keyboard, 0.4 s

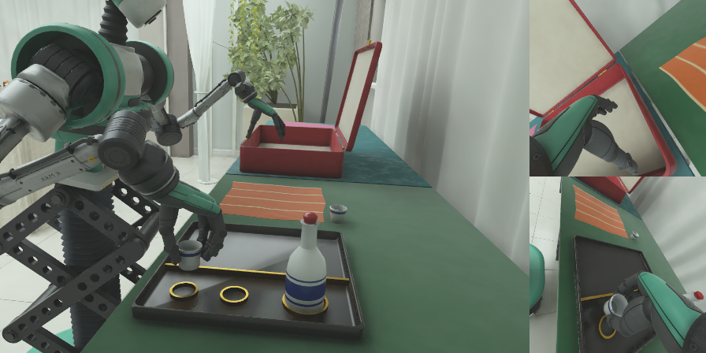R -112 287 550, -1 100 -1, 72 1 70, 30, tips 15 24 124, 21 69 126, 4 68 125, -12 62 122, -28 65 110. L 9 225 1316, 0 100 0, -100 0 1, 96, tips 15 12 123, 21 -106 124, 4 -106 125, -13 -107 122, -28 -104 102. Base. Camera 351, 1 27 96, 100 -4 0

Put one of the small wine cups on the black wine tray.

R> a3 f10 s24 x15
